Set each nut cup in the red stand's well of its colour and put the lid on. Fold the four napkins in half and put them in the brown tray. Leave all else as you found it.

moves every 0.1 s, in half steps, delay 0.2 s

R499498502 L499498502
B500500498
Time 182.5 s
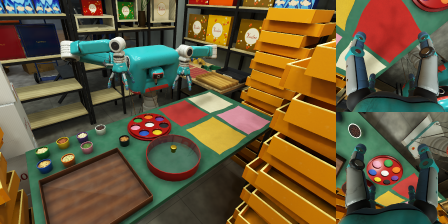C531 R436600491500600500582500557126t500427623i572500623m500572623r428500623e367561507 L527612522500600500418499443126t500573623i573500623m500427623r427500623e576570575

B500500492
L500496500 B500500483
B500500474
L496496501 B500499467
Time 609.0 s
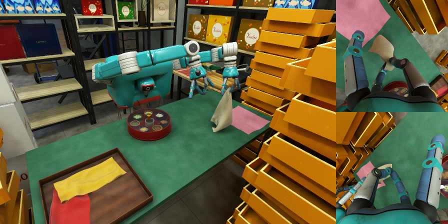C531 R546593452534589471444544570000t500493623i591500613m500503623r413500616e458560456 L589598475517595476558470424000t500500622i575500622m500487622r425500622e587570557

Rm500496498
hold
hold
Rt500503498
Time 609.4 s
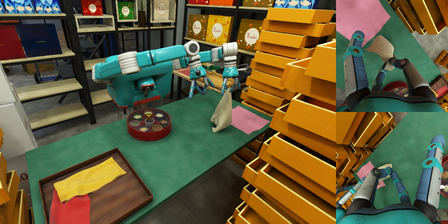C531 R546593452534589471444544570000t500493623i591500613m500503623r413500616e458560456 L589598475517595476558470424000t500500622i575500622m500487622r425500622e587570557

Rm500496497
hold
hold
hold
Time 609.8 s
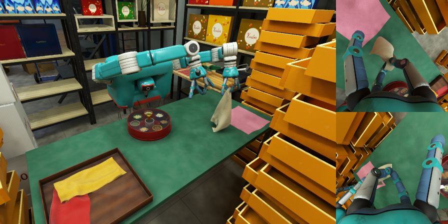C531 R546593452534589471444544570000t500493623i591500613m500503623r413500616e458560456 L589598475517595476558470424000t500500622i575500622m500487622r425500622e587570557

hold
hold
hold
hold
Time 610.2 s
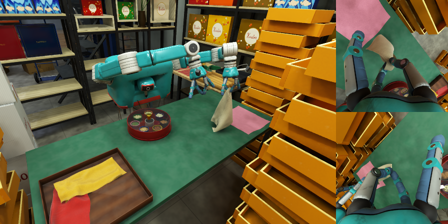C531 R546593452534589471444544570000t500493623i591500613m500503622r413500616e458560456 L589598475517595476558470424000t500500622i575500622m500487622r425500622e587570557

Rm500497498
Rt500502498
hold
hold
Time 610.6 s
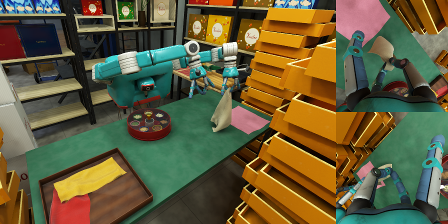C531 R546593452534589471444544570000t500493623i591500613m500503622r413500616e458560456 L589598475517595476558470424000t500500622i575500622m500487622r425500622e587570557

hold
hold
hold
hold
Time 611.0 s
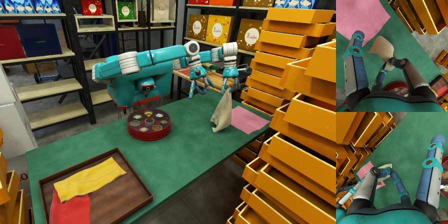C531 R546593452534589471444544570000t500493622i591500613m500503622r413500616e458560456 L589598475517595476558470424000t500500622i575500622m500487622r425500622e587570557

hold
hold
hold
hold
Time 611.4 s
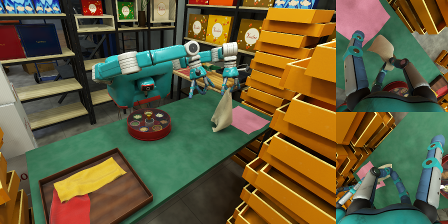C531 R546593452534589471444544570000t500493622i591500613m500503622r413500616e458560456 L589598475517595476558470424000t500500622i575500622m500487622r425500622e587570557

hold
hold
hold
R495502506504504501500t500502499
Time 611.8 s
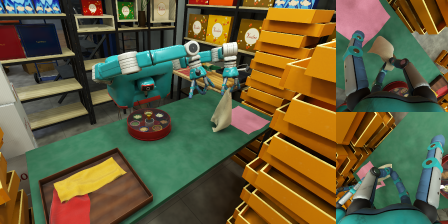C531 R546593452534589471444544570000t500493622i591500613m500503622r413500616e458560456 L589598475517595476558470424000t500500622i575500622m500487622r425500622e587570557

R490510509509508502500t500494501i501500499m500507501r497500498
R484520515513512502500t500481501i504500497m500521502r493500495
R480526518519516501500t500476501i503500497m500529502r491500493
R477530521521518502500t500481500i506500495m500524501
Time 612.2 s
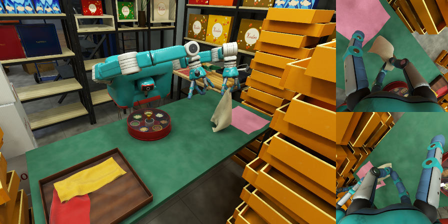C531 R545594453533590473445542573000t500491622i591500613m500504622r413500615e458560455 L589598475517595476558470424000t500500622i575500622m500487622r425500622e587570557

R476534524524518503500i503500497
R476534526524518503500t500497500i503500497
R476534524524520503500i502500498m500502500
R475532522524520503500
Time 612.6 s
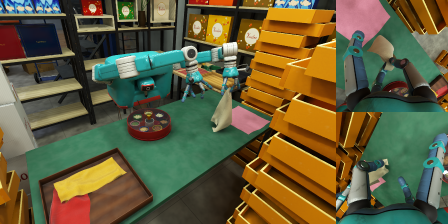C531 R540601457529594483455529584049t500468623i594500611m500531624r405500609e456564451 L589598475517595476558470424000t500500622i575500622m500487622r425500622e587570557

R476534524524520503500t500501500
R476534524524520503500m500499500
R476534524523518501500
R476534524524518503500
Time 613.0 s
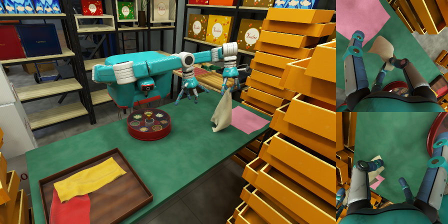C531 R535609463525597496468512594052t500467623i596500609m500533624r404500609e453569447 L589598475517595476558470424000t500500622i575500622m500487622r425500622e587570557

R477532521522518504500
R481528520520516502500
R482522518517514501500
R487514512511510501500
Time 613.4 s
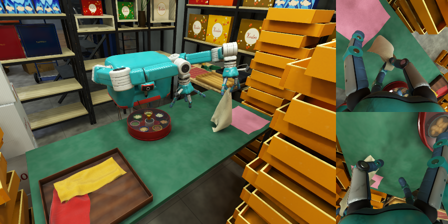C531 R531617467524597509481495598050t500468623i596500609m500532624r404500609e449575442 L589598475517595476558470424000t500500622i575500622m500487622r425500622e587570557

R492508507507506502500
R495504506504502501500
hold
hold
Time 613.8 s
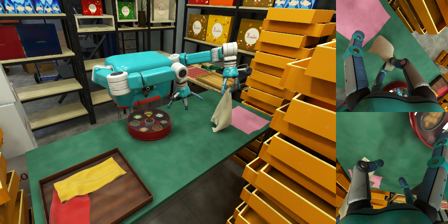C531 R528621470524596516489486598050t500468623i596500609m500532624r404500609e447578440 L589598475517595476558470424000t500500622i575500622m500487622r425500622e587570557

hold
hold
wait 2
R496496495498498501500 L496490501
R494496487498494501500 L492482502500498500500
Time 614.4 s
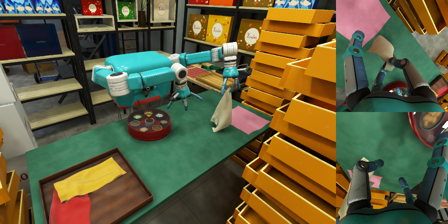C531 R528621470524596517489485598050t500468623i596500609m500532624r404500609e447579439 L589598475517595476558470424000t500500622i575500622m500487622r425500622e587570557

R489494478498490499500 L488470502501496502500
R486494473496486499500 L488462502501494502500
R484494467494484500500 L486458502501494502500
R484494467494484500500 L484456503499494502500
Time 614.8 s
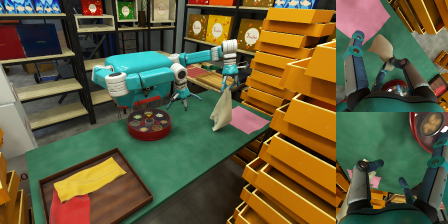C531 R526621467523596517484487598050t500468623i596500609m500532624r404500609e446579439 L587594475517596476560471425000t500500622i575500622m500487622r425500622e587569556

R483494465496484499500 L480458502501494502500
R483494465496484501500 L478458503501494502500
R483494465494484502500 L473464506501492502500
R484494467494484500500 L469470509499490504500e490476501
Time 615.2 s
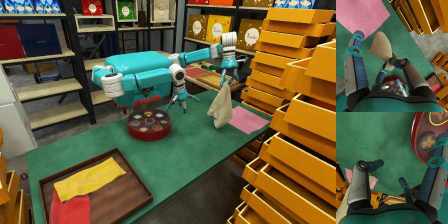C531 R523620459521596516472490595050t500468623i596500609m500532624r404500609e442579437 L584586475516596477564472428000t500500622i575500622m500487622r425500622e584564554

R484494467494484500500 L464476511500490506500e489472505
R483494465494484500500 L460482512500488506500e493480504
R483494465494484500500 L458490513500486506500e497492503
R483494465494484500500 L458490513500486508500e495488504
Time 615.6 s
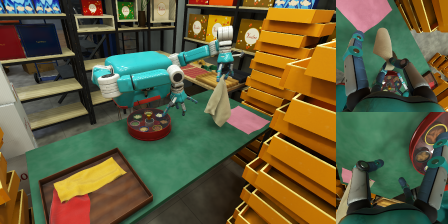C531 R519620452519597514460494592050t500468623i596500609m500532624r404500609e439579435 L577580477514597478570475433000t500500622i575500622m500487622r425500622e582559554

R481494466496484499500 L458490513500486508500e493484506
R484492467496484499500 L458490515500486506500e492480509
R486494473496486501500 L457492515500486506500e493484506
R489496478496488501500 L457494515500486508500e497492503
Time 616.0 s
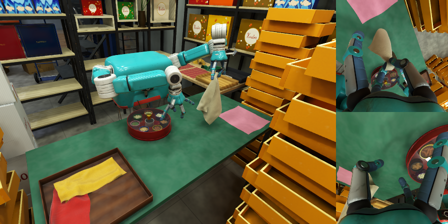C531 R516619444518598513450498586050t500468623i596500609m500532624r404500609e436579433 L568579479511597480578479441000t500500622i575500622m500487622r425500622e580556554

R491496484496492501500 L456494513500486508500e496492501
R493498490498496501500 L458494513500486508500
R497496497 L458496513502486508500
L457496511505488509500
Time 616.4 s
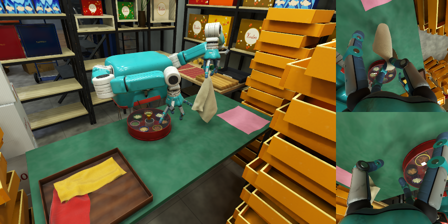C531 R514619439516598512443500582050t500468623i596500609m500532624r404500609e434579433 L559578482508598481585483449000t500500622i575500622m500487622r425500622e579553555

L455496511507488508500
L458496513507488508500
L458498513507488508500
L458500513507488508500
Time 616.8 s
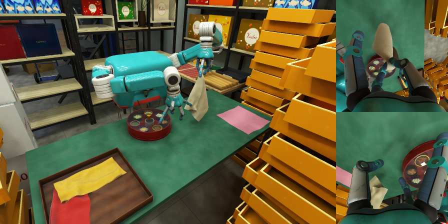C531 R513619439516598512443499582050t500468623i596500609m500532624r404500609e434579433 L549578484504599485590490457000t500500622i575500622m500487622r425500622e578552554

L458500513505488509500
L459500510505490509500
L463500509507490508500
L469498509506490507500
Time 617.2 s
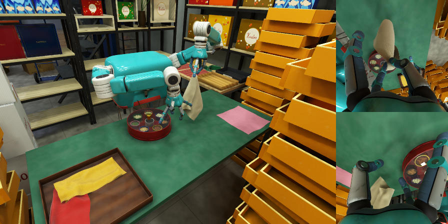C531 R513619439516598512443499582050t500468623i596500609m500532624r404500609e434579433 L541578487498599489594498465000t500500622i575500622m500487622r425500622e576551552

L473498508504492505500
L478498509504494505500
L481498506502496506500
L485498505501496504500
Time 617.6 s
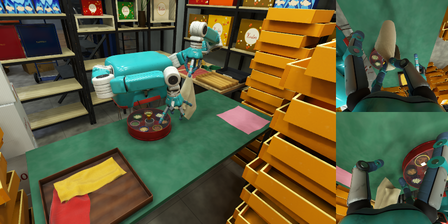C531 R514619439516598512443499582050t500468623i596500609m500532624r404500609e434579433 L534579489494600493596504471000t500500622i575500622m500487622r425500622e574550550

L489498503
L492498502501498502500
hold
L499498502
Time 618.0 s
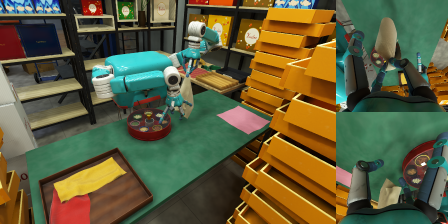C531 R513619439516598512443499582050t500468623i596500609m500532624r404500609e434579433 L531579489492599494596506474000t500500622i575500622m500487622r425500622e574550550

hold
hold
hold
hold
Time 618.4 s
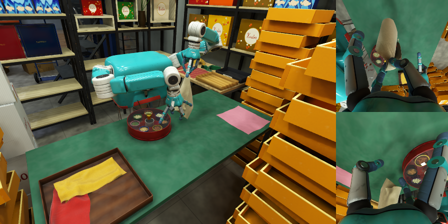C531 R513619439516598512443499582050t500468623i596500609m500532624r404500609e434579433 L531579489491599494596507474000t500500622i575500622m500487622r425500622e574550550

hold
hold
hold
hold
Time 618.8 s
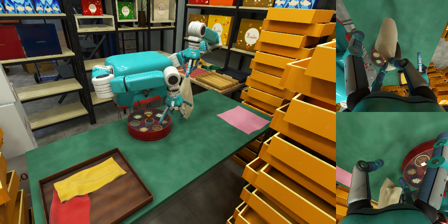C531 R513619439516598512443499582050t500468623i596500609m500532624r404500609e434579433 L531579489491599494596507474000t500500622i575500622m500487622r425500622e574550550

hold
hold
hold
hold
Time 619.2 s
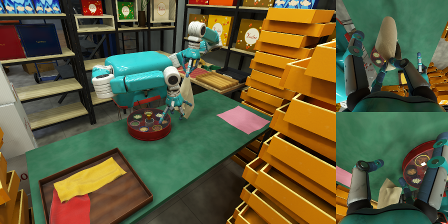C531 R513619439516598512443499582050t500468623i596500609m500532624r404500609e434579433 L531579489491599494596507474000t500500622i575500622m500487622r425500622e574550550

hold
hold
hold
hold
